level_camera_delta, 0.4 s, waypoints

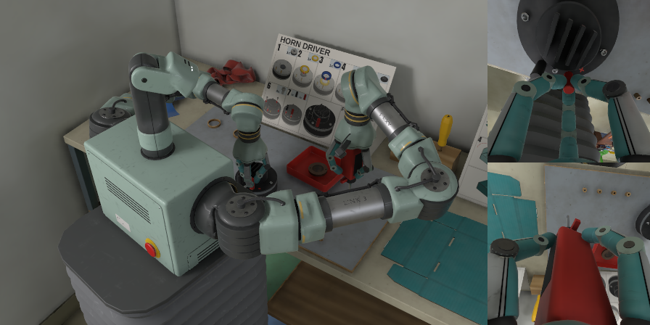R 217 933 1069, -1 100 2, -49 -2 87, 39, tips 0 -26 144, 28 11 145, -24 13 145. L -33 1090 1214, 0 100 -4, 96 1 29, 7, tips 0 11 146, 10 -6 145, -10 -6 146. Base. Camera 1986, -3 64 76, 100 5 0

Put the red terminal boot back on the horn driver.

R500499500500500500485t499522490i465484479m535485478 L500512499500500500509t500477485i474515480m529517476 B500500500
